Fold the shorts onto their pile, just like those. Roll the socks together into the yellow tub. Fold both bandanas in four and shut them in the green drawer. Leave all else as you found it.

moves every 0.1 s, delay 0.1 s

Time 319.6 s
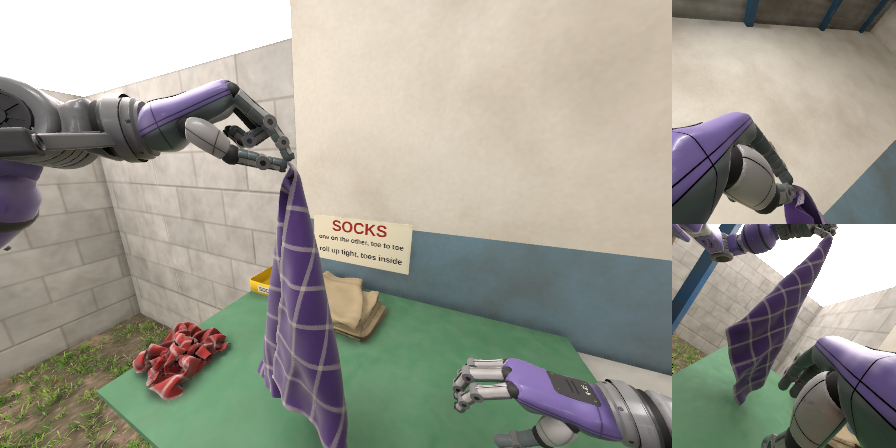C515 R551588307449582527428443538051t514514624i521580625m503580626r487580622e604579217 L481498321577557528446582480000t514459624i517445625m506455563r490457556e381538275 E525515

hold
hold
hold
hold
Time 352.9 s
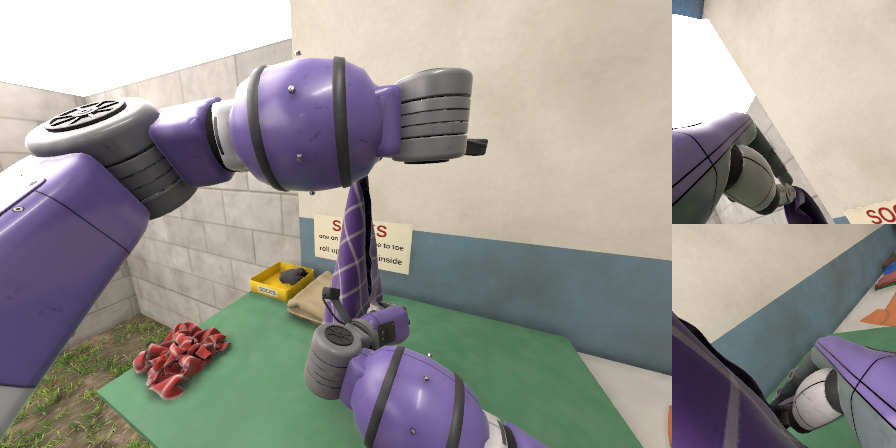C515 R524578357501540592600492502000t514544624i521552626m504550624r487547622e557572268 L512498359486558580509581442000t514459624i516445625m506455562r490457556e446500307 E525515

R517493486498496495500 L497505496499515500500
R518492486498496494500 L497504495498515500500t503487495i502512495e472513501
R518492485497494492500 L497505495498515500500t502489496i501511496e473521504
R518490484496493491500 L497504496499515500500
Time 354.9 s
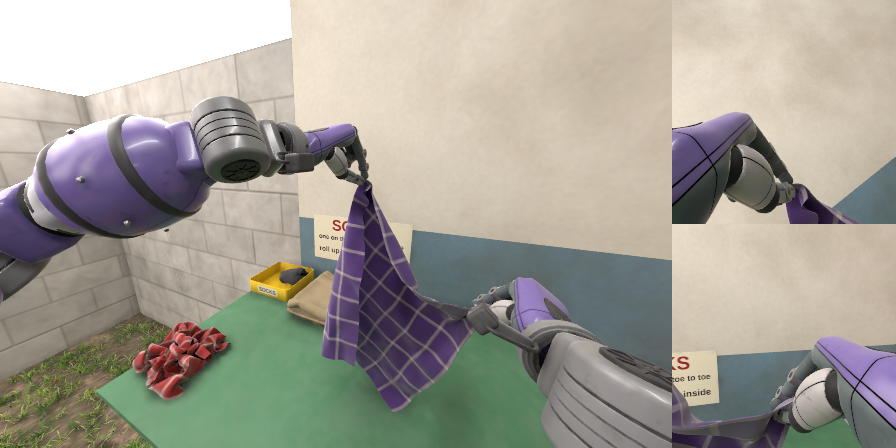C515 R556556325491564576574453548000t514545624i521552626m504550625r487547622e605552238 L510506351553564555456577453000t513458624i517445625m506455562r490457556e404522301 E525515

hold
hold
hold
hold
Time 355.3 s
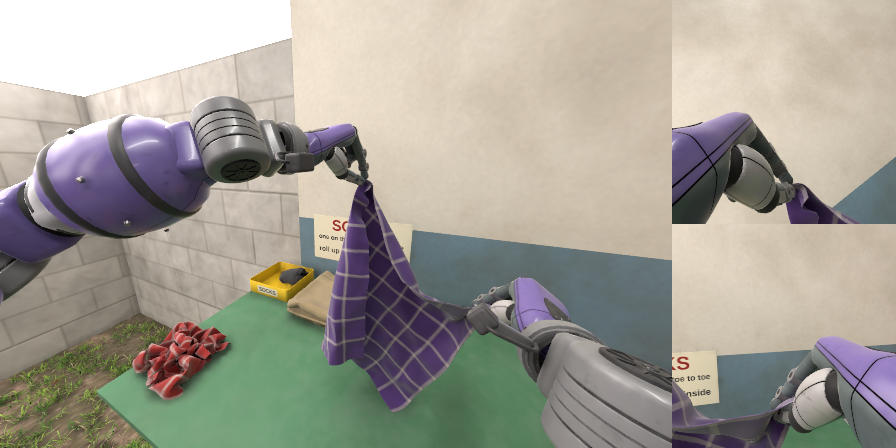C515 R556556325491564576574453548000t514545624i521552626m504550625r487547622e605552238 L510506351553564555456577453000t514458624i517445625m506455562r490457556e404522301 E525515

hold
hold
hold
hold
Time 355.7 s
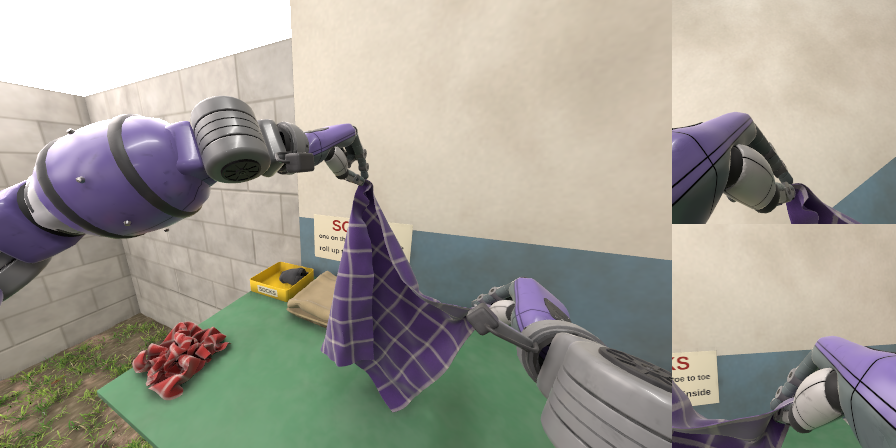C515 R556556325491564576574453548000t514545624i521552626m504550625r487547622e605552238 L510506351553564555456577453000t514458624i517445625m506455562r490457556e404522301 E525515

hold
hold
hold
hold
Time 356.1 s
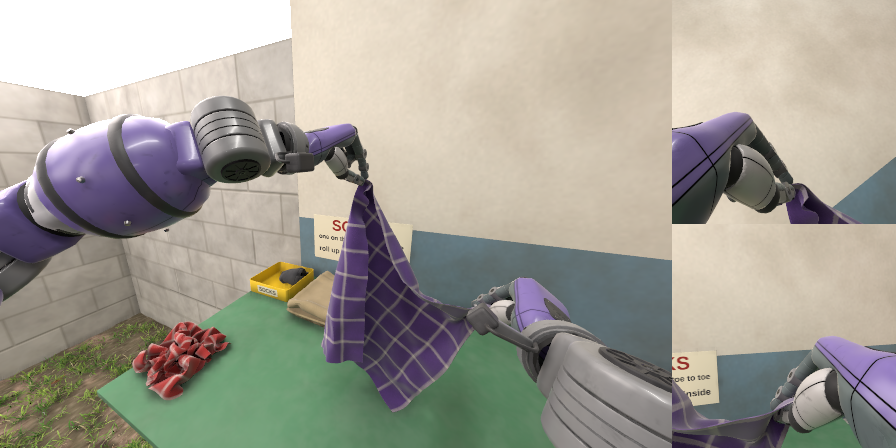C515 R556556325491564576574453548000t514545624i521552626m504550625r487547622e605552238 L510506351553564555456577453000t514458624i517445625m506455562r490457556e404522301 E525515

hold
hold
hold
hold
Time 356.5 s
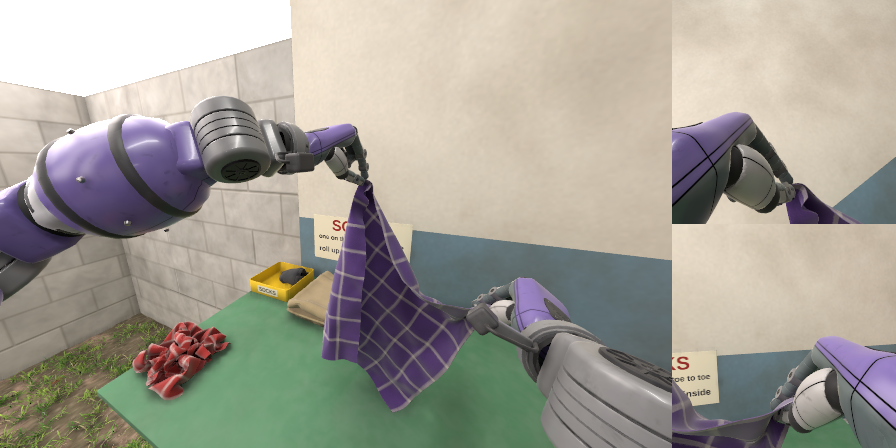C515 R556556325491564576574453548000t514545624i521552626m504550625r487547622e605552238 L510506351553564555456577453000t514458624i517445625m506455562r490457556e404522301 E525515

hold
hold
hold
hold
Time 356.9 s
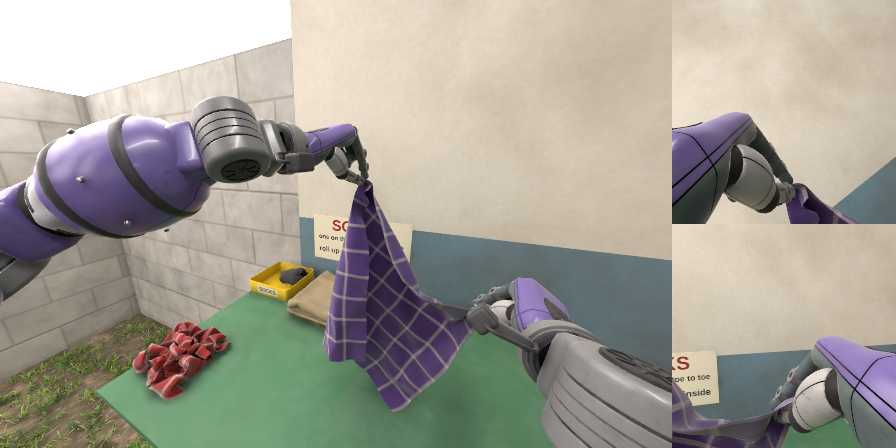C515 R556556325491564576574453548000t514545624i521552626m504550625r487547622e605552238 L510506351553564555456577453000t514458624i517445625m506455562r490457556e404522301 E525515

hold
hold
hold
hold
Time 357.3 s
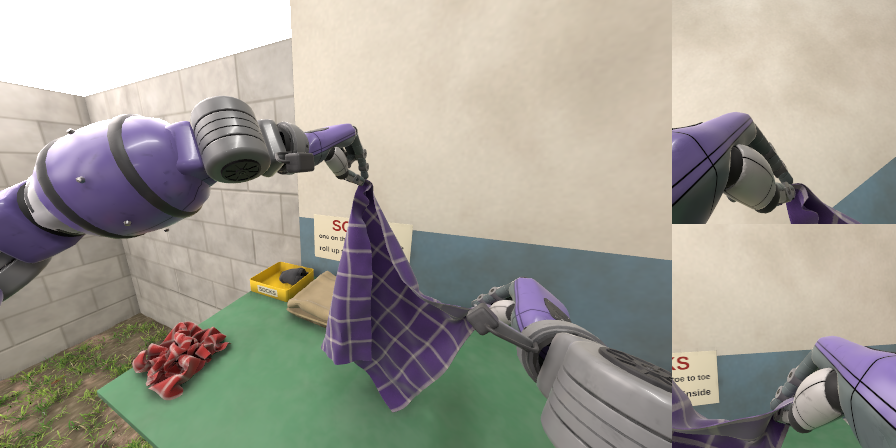C515 R556556325491564576574453548000t514545624i521552626m504550625r487547622e605552238 L510506351553564555456577453000t514458624i517445625m506455562r490457556e404522301 E525515

hold
hold
hold
hold
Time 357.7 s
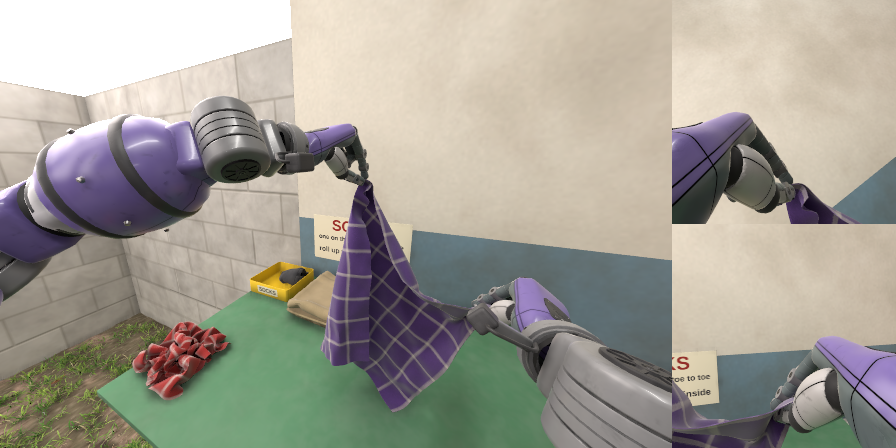C515 R556556325491564576574453548000t514545624i521552626m504550625r487547622e605552238 L510506351553564555456577453000t514458624i517445625m506455562r490457556e404522301 E525515

hold
hold
R502495492498496497500 L497503494499504503500
R505489483497493494500 L494505487498508505500
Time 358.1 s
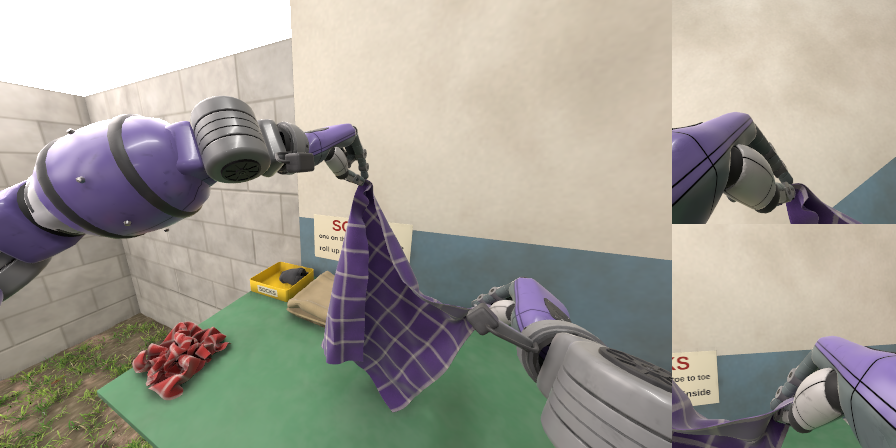C515 R556556325491564576574453548000t514545624i521552626m504550625r487547622e605552238 L510506351553564555456577453000t514458624i517445625m506455562r490457556e404522301 E525515

R506487479497492493500 L494505484498510505500t503488496i502513495
R506487479497491493500 L494506484498510506500t503489496i502512495
R506487480497491493500 L494506485498510506500t503488496i502513495
R506487480497491493500 L494506485497510506500t503487494i502514494
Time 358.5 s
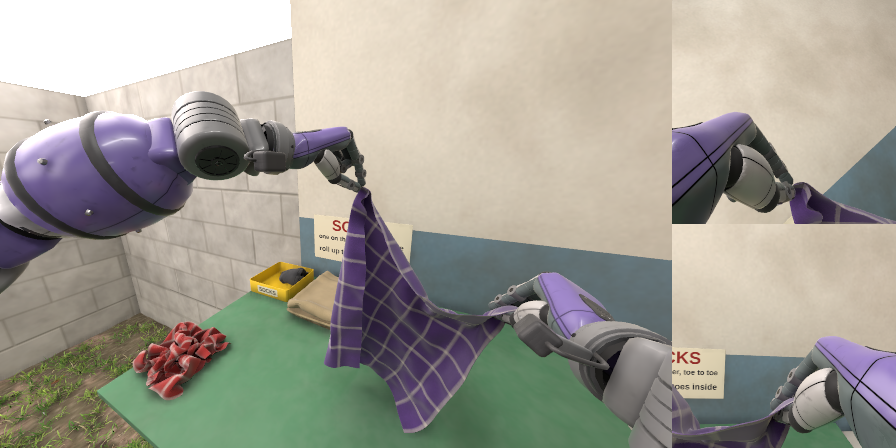C515 R558551317489568572564449558000t514545624i521552626m504551625r487547622e610547228 L507508345554570547444571458000t514456623i517447624m506455562r490457556e400524298 E525515

R506487480497492493500 L494506485497510506500t503484493i502516493
R506487480497492493500 L494506485498510506500t504481491i504519491
R505487480497491493500e507485468 L494506485498510506500t504479490i504522489
R506487480497491494500 L495506485497511506500t505476489i505524488
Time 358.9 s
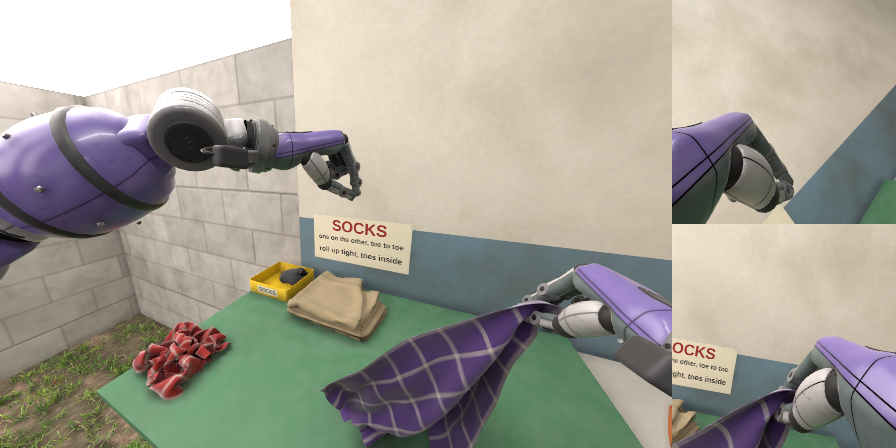C515 R561545308488573568550446567000t514545624i521552626m504551625r487547622e614542216 L504511337554576536432565465000t513456623i517447624m506455562r490457556e398525295 E525515

R506487480497492494500 L495506485497510506500
R506488481497492493500t505526487 L495507485497510507500t505484493i503516492m500499498r500499498
R507487481496491493500 L494506485497510507500t504493497i502508497m500499497
R506487480496491493500 L494505485498510506500t504501500i501500500m500499498r500499498
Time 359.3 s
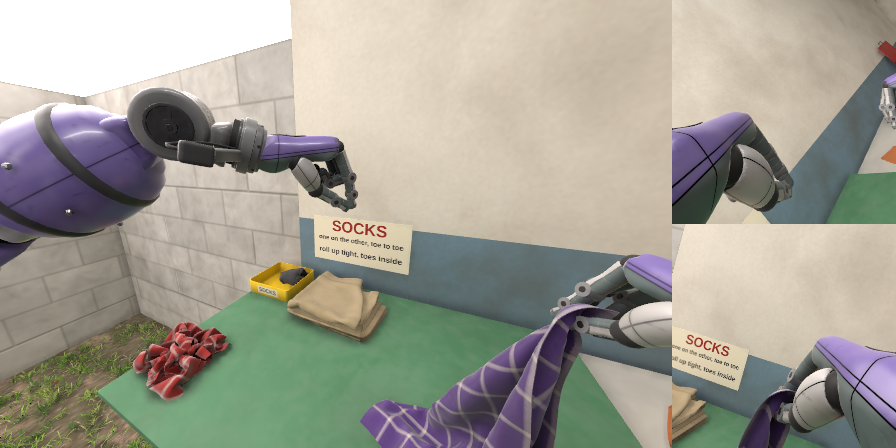C515 R563540299487577563536444575000t514545623i521552626m504551625r487547622e616538202 L502515330551582525422557474000t512455623i517448625m506455562r490457555e396526295 E525515

R506487480497491493500 L495506485498510506500t503501499i501499500m500501502r500501502
R506487480497492493500 L495507485497510506500t502500499m500501505r500501504
R506487481497492494500 L495506485497510506500m500501505r500502505
R505487481497492494500 L495506486498510506500t501499500i500501500m500501504
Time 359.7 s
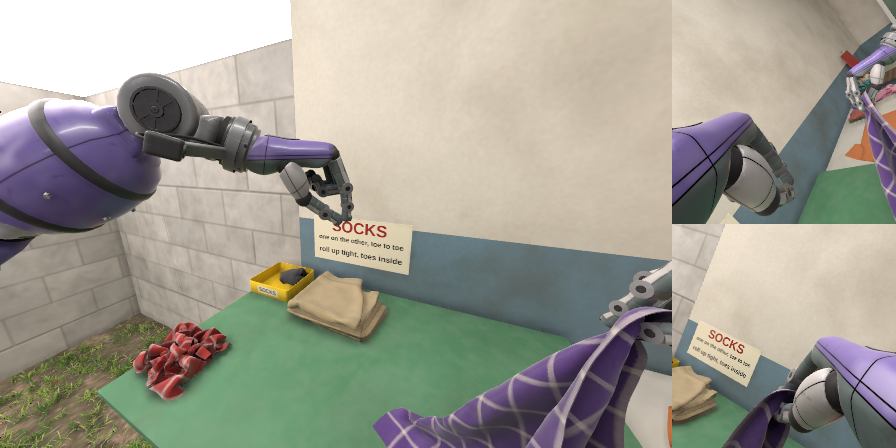C515 R566535290488581557519446582000t514545623i521552626m504551625r487547622e615535190 L499518323546587515414548485000t514458623i518446625m506455563r490457556e396526295 E525515

R506487480497491493500 L495506486498510506500t501502501i500500501m500501510r500502508
R506487480497491493500 L495506485497509506500i500501501
R506488481497492493500 L495506485497509506500t501501501i500502501
R506487481497492493500 L495507485498510506500t500500501r500500502
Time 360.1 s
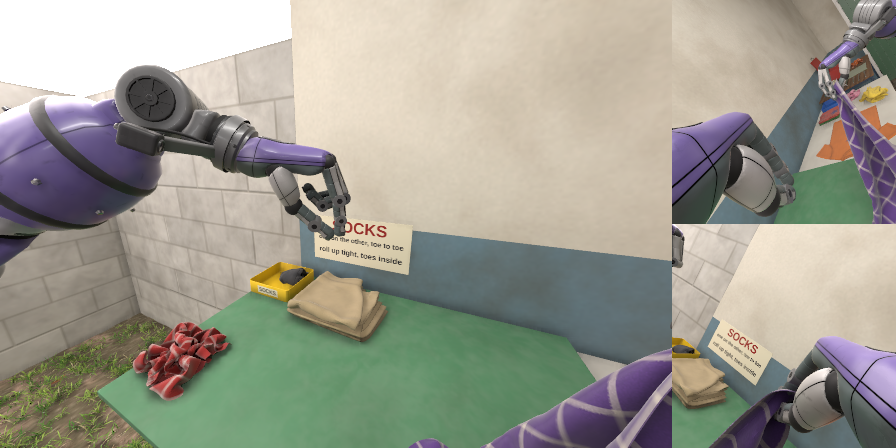C515 R568529281489585552503448585000t514545623i521552626m504551625r487547622e614535181 L497520316540591506409540497000t514460623i517446626m507457573r490460564e397526295 E525515

R505487480496491493500 L495506485498510506500t500499501i499502500
R505488481497492494500 L496505486498509506500t500498500i499502499
R503493489498495496500 L498503492498506504500t502489496i502514495m500500498r500500498
L499502497t502483494i503518493m500500497r500500497
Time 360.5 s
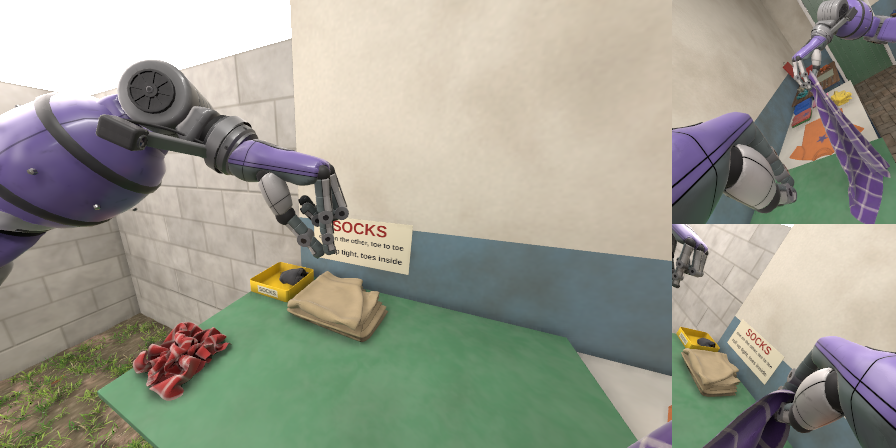C515 R571524273492588547488452587000t513545623i521552626m504551625r487547622e613534176 L494523310532595498406532509000t514460625i517448626m506456574r490460566e398526296 E525515

Lt501497499i500501500m500500497r500500497
Lt501498499i500498500m500500497r500499498
Lm500500499r500499500
Lt501496499i500501500 E495503
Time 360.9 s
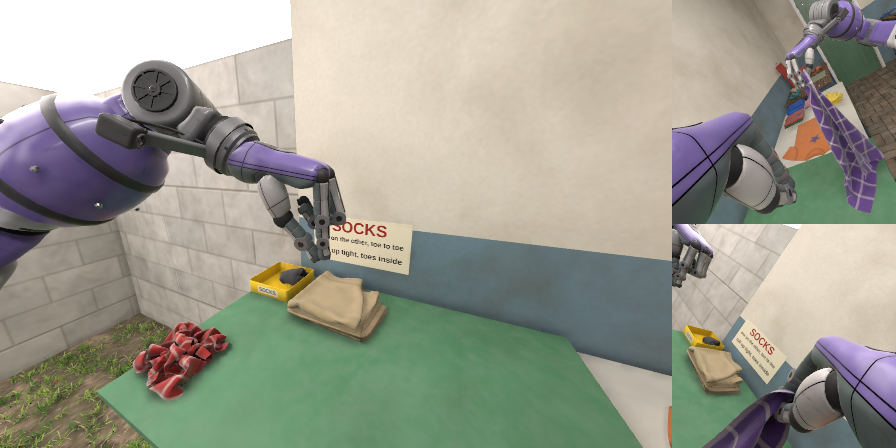C515 R571523272493588546485453587000t513545623i521552626m504551625r487547622e613534176 L494524309531595496406531511000t514461625i517450625m506456571r490459563e398526297 E525515

R500500500 L500500500m500500501r500500501 E476519
Lt501494498i500501499 E447543
Li501504498m500500499r500500499 E421564
Li501504499m500500498r500500498 E411571
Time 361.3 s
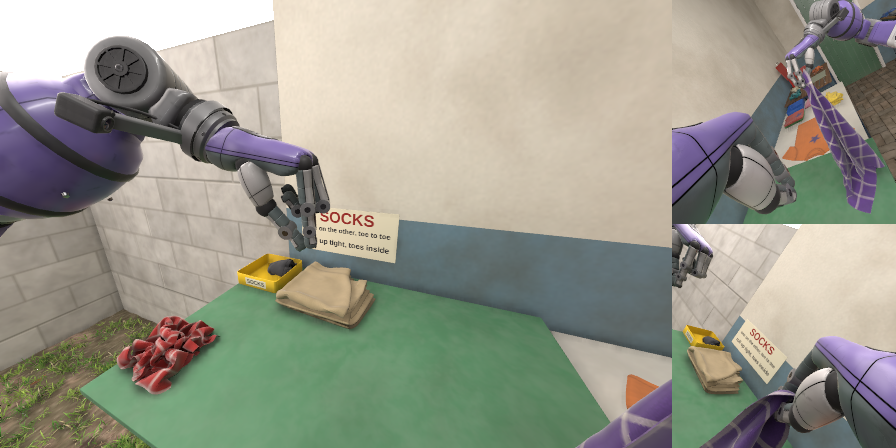C519 R566522278489588545478453586000t513545623i521552626m504551625r487547622e616533187 L487522308531595499405531503000t514460624i517449626m506456571r490459564e393524288 E520519

Lr500500498 E427558
Lm500500499 E455535
Lm500500499r500500499
hold
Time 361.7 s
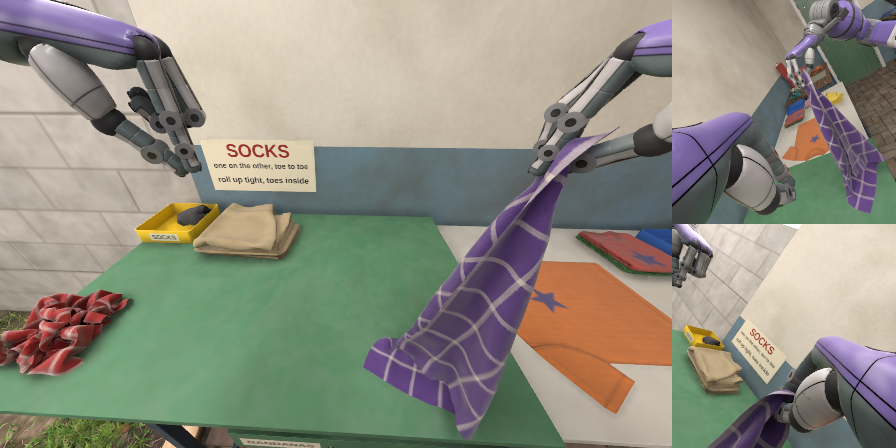C534 R546515299475588539451453574000t513545623i521552626m504551625r487547622e622526229 L460516302530595509409531472000t514460624i518449626m507456569r490459561e378518252 E501534

Li500503499
hold
hold
hold
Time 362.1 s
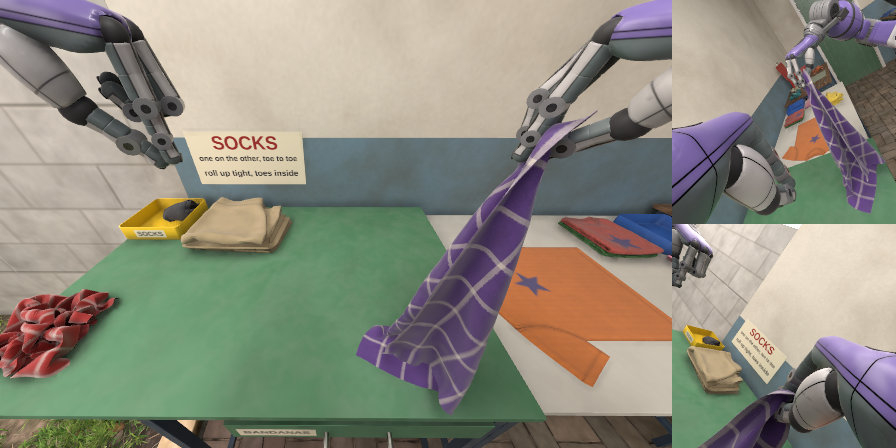C535 R544515300474588538449453573000t513545623i521552626m504551625r487547622e622526232 L458515301529595510410531470000t514460624i518449626m507456568r490459561e377518249 E500535

hold
hold
Lt500496499i500502499
hold
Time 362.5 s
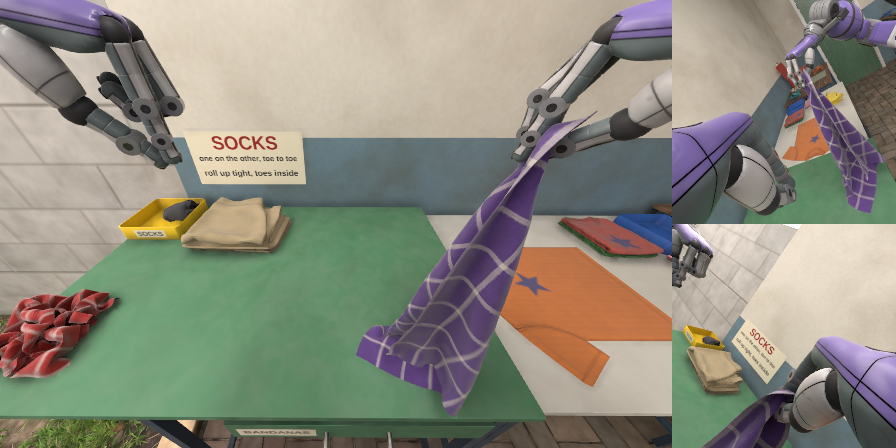C535 R544515300474588538449453573000t513545623i521552626m504551625r487547622e622526232 L458515301529595510410531470000t514460624i518449625m507456568r490459561e377518249 E500535

Lt501497498
Lt501498499i500499500m500500501r500500501
Lt501497498m500500502
Lt501495499i501500500m500500501
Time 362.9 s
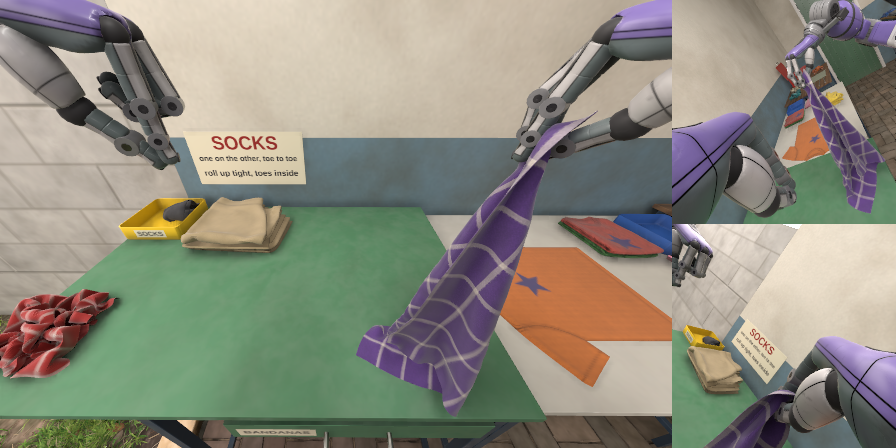C535 R544515300474588538449453573000t513545623i521552626m504551625r487547622e622526232 L458515301529595510410531470000t514462624i518451625m507456569r490459561e377518249 E500535

Lm500500499
Lt501495499i500499500r500500499
hold
Lt501496498
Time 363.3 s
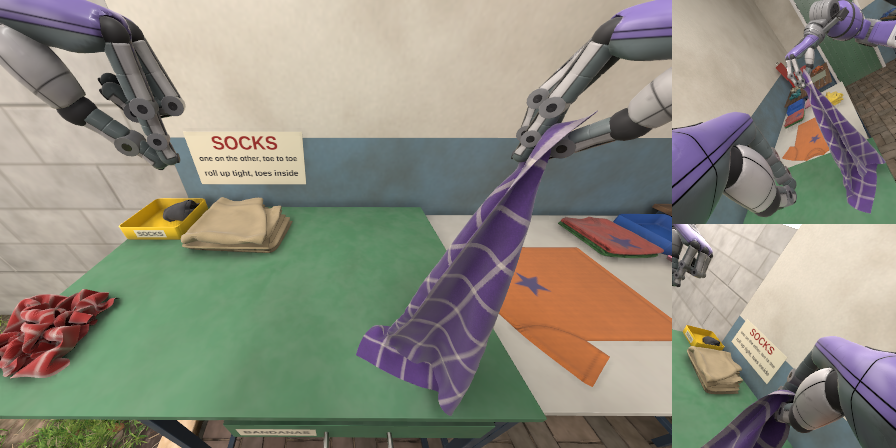C535 R544515300474588538449453573000t513545623i521552626m504551625r487547622e622526232 L458515301529595510410531470000t514462624i519451625m507456569r490459562e377518249 E500535

hold
hold
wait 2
Lt500498499i501497500
Lt500506502i500490503m500501508r500501502
